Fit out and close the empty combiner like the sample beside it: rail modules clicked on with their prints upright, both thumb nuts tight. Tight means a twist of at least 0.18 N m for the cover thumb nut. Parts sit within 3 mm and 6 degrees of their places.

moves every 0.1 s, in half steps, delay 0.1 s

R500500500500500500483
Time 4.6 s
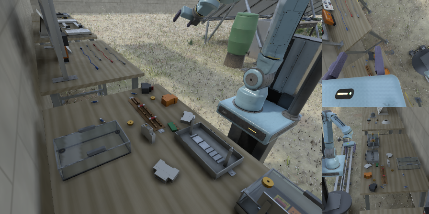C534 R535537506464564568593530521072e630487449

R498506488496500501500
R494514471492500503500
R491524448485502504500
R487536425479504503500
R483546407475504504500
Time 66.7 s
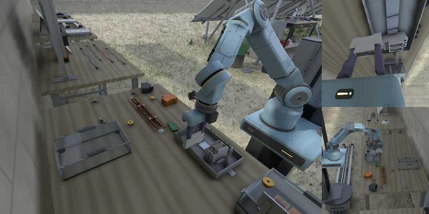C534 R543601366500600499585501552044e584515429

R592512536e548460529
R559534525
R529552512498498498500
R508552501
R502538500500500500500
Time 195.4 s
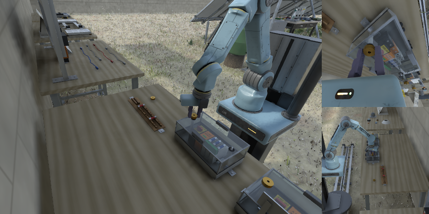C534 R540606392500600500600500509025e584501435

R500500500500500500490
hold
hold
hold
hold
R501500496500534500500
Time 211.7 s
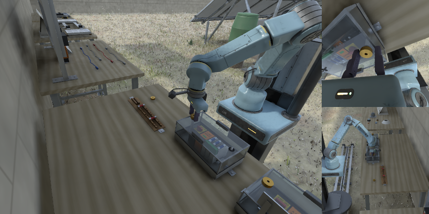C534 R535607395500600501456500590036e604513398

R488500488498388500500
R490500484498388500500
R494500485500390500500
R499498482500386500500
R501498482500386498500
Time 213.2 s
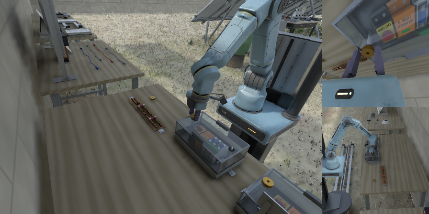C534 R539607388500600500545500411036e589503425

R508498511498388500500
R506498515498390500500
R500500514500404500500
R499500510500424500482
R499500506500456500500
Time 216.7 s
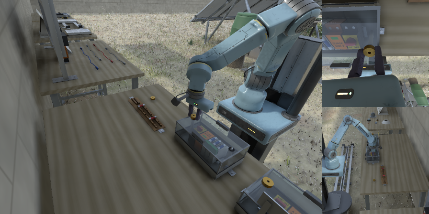C534 R536606393500600499447501585025e604512399

R512504512504616501500
R513504510504604501500e532550436
R511504510504584501511e531566426
R505504509504548501500e520554444
R501504506502516500500
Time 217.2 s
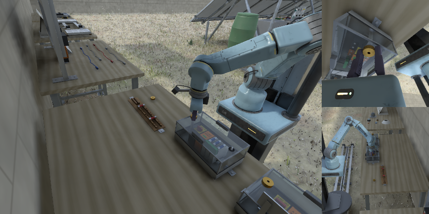C534 R538607395500600499526501596037e612524384

hold
R502500502502494500500
R497500506502466500500
R493500507500436498500
R487500504498410498500
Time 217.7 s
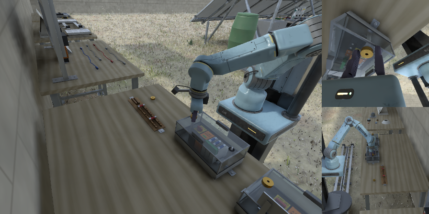C534 R537607396500600500494500600037e610521387

R484500498498392498500
R483498493498386500500
R485498490498384500500
R488500486500382500500
R490500482500386500500
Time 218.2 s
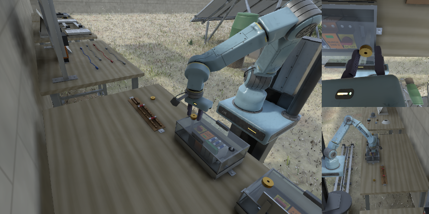C534 R533607393500600500410500543037e602512400

R495500481500384498500
R498498484500384498500
R503498482498386498500
R507500483498384498500
R508500485500386500500
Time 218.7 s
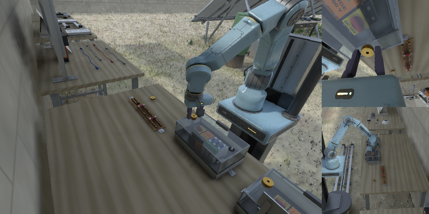C534 R534607389500600500420500440037e595508410

R512500488500382500500
R516500490500384500500
R517500494500386498500
R519498497500384498500
R516500500500384500500
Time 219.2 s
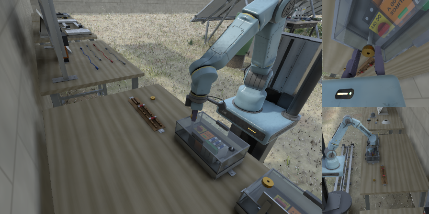C534 R538607387500600501504501400037e592504419

R513500506498382500500
R513500510500388498500
R508498511500400500500
R504498511500418500481
R501500508500456500500
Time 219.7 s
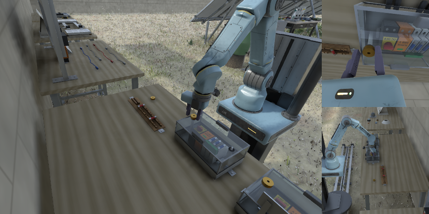C534 R540607390500600500587500451032e589502428

R500502502500486500500
R500502502500498500500
hold
R500502500
R500502500500502500490
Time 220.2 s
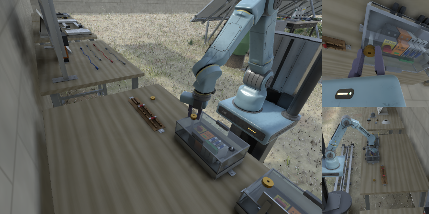C534 R540607390500600500588500453025e588502428

hold
hold
hold
hold
R498502498500532500500
R495502495500568500500
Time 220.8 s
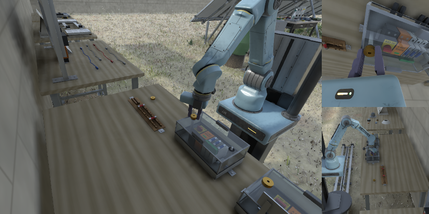C534 R540607390500600500584500445025e589502427

R493502493500596500500
R491502495500612500500
R488502496500620500500
R488502500500620500500
R487502504500620500500e518512462
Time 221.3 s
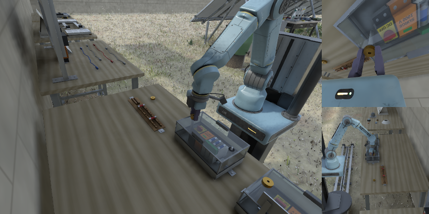C534 R537607388500600500489500401025e592504420

R487502506500622500500
R488504510500620500500
R490504513500622500500
R492504515502618500500
R494504515502614502500
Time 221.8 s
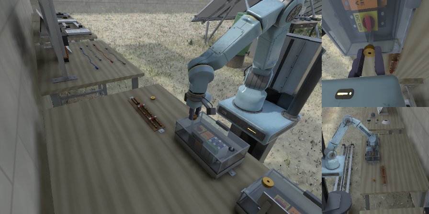C534 R535607389500600499410500455025e597507410

R498504514502590502500
R500504512502562500500
R501504510502544500500
R501504510502536500500
R501504510502534500500
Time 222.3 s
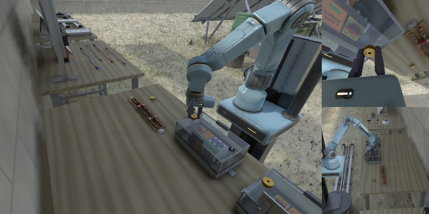C534 R534607391500600500401500515025e600509405

R501504510502534500500
R501504508502532500500
R501504508502534500500
R501504508502534502500
R501504508502532502500
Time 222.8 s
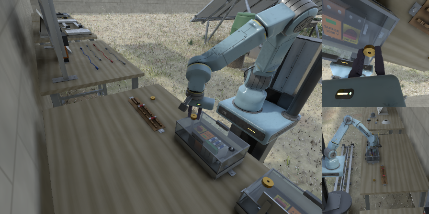C534 R534607392500600500409500541025e602511402

R501504508502532500500
R501504508502534500500
R501504508502534502500
R501504508502532502500
R501504506502526500500
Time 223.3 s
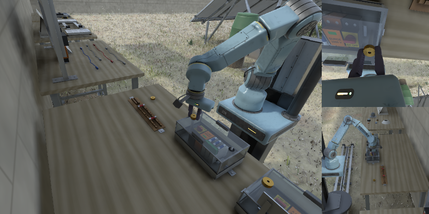C534 R535606393500600499426500567025e604513399

R501504506502518500500
R498500500500494500500
R498500500
hold
hold
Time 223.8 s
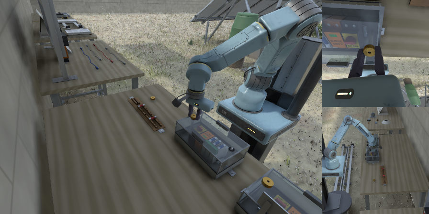C534 R535606393500600499426501567025e604513399

hold
R500500502500508502500
R502500502502516502500
R502500502502522500500
R502500502502522500500
R502500500502514500500
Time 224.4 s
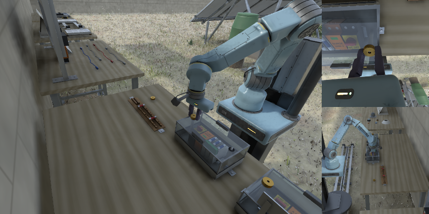C534 R535606393500600500434500575025e605514397

R500500500
hold
hold
R500500500500504500510
R500500500500504500509
hold
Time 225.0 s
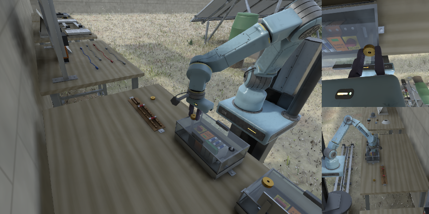C534 R535606393500600500436500577030e605514397

hold
hold
hold
R498494502
R497486504
R497480504
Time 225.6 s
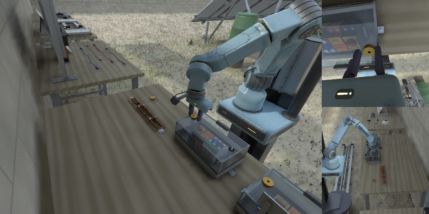C534 R535605394500600500437500577034e605513397

R497480504500500502504
R490476513497498506500
R480474527495494509500
R461482557494490513500
R446494581495488518500
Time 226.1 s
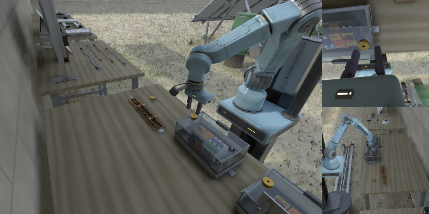C534 R530599400493600497434498575038e605509403

R435498598498486516500
R437500600502484512500
R435500600504484511500
R435502602505484509500
R437510600503484507500
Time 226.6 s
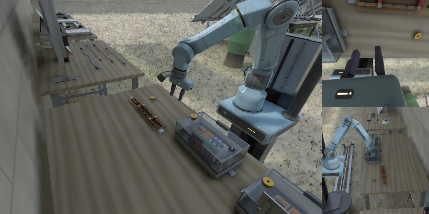C534 R511599430482598496423488563038e590507415

R437520600504484503500
R439532598505486497500
R444544595505486491500
R454554580504488486500
R460558569504488484500
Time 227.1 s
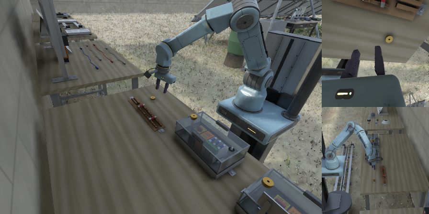C534 R496609452487599498416490553038e567516427

R467556558504490484500
R475548547502494486500
R483536536502496488500
R486524524501496492500
R492512513
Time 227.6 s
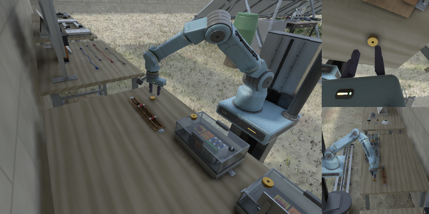C534 R490620464499600500412499547038e553528433

R497504504
hold
hold
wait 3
R498516500
R496530497
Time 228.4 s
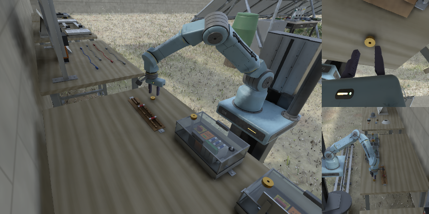C534 R489622464499600500412499547038e552530434

R496534497
R500526498
R502520498
R502514498
R500508500
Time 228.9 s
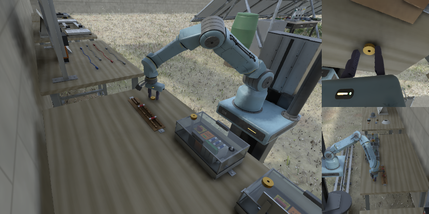C534 R489628464500600500412500547038e550533433

hold
R500500500
R502500500500500500480
hold
hold
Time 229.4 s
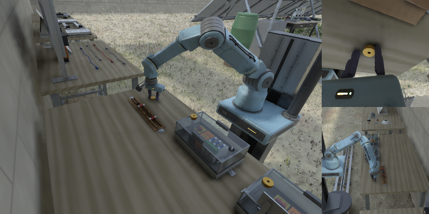C534 R489629464500600500412500547034e550533433

hold
hold
hold
hold
R500498500500500500490
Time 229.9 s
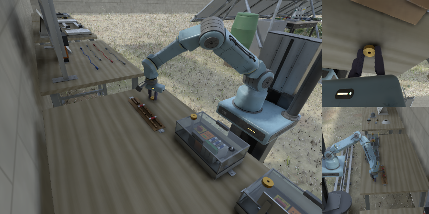C534 R489629464500600500412500547026e550533433

hold
hold
hold
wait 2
R500492500
R500480498
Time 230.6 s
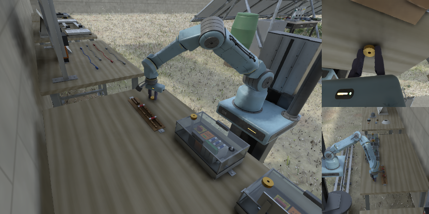C534 R489629464500600500412500547025e550533433

R506462487500498500500
R516448470500492500500
R535440442500486498500
R548436418500480498500
R556434405500476500500
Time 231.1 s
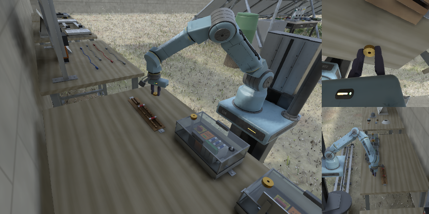C534 R496615452500600500408500538025e561522428

R559436401500476500500
R557448401500476498500
R560456396500474498500
R564466392500472500500
R564474392500472500500
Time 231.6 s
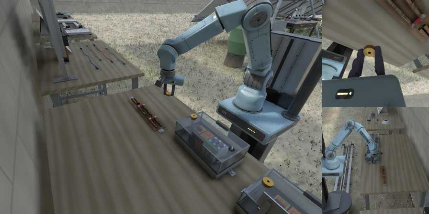C534 R513601425500600500401500515025e583509419

R562482394500474498500
R565488390500474498500
R565492390500472500500
R565496388500472500500
R562500392500474500500
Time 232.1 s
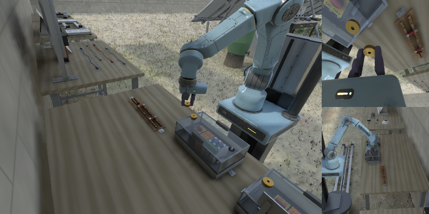C534 R531598396500600501401500490025e598505412

R565500390498474500500
R564500392498472500500
R562500394500472500500
R562500394500474500500
R559500401500476500500
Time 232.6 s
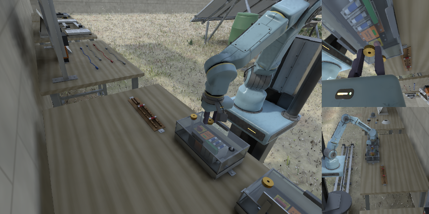C534 R549598367500600501406500466025e609507404

R551500414500480500500
R538504433500484500500
R527512453498488498500
R514520474498492498500
R505514491
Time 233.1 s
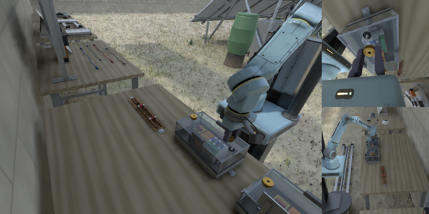C534 R558601351501600500412501453025e612511398

hold
hold
hold
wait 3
R500502498
R503504496
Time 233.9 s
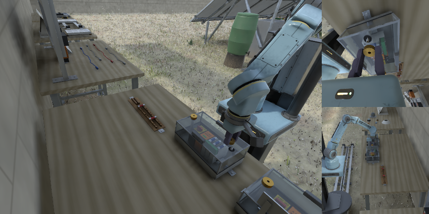C534 R559601351501600500412501453025e612511398

R505506495
R507508493
R507508493
R507508495
R505508497
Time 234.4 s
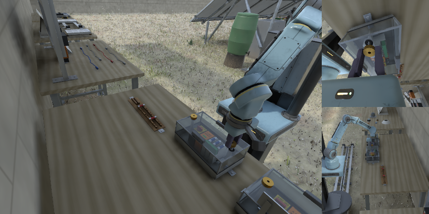C534 R560603349501600500412501453025e613512396

R502510498
R500512500
R500514502
R500514502
R500514502
